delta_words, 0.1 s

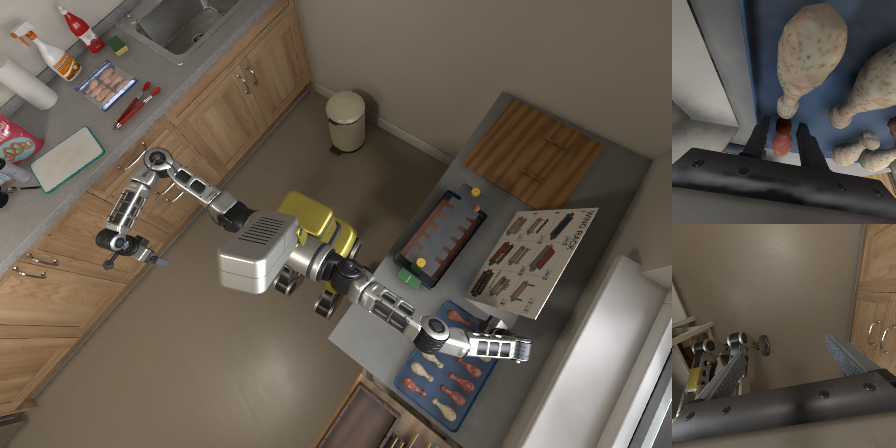R -781 1103 276, 0 100 0, -88 0 48, 110. L 367 1256 33, -41 85 34, -65 0 -76, 37. Base. Camera 1281, -9 94 32, 100 9 0

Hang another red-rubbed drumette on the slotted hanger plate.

R right 0 L left 2 near 2 ccw 1 close 5 B500500500
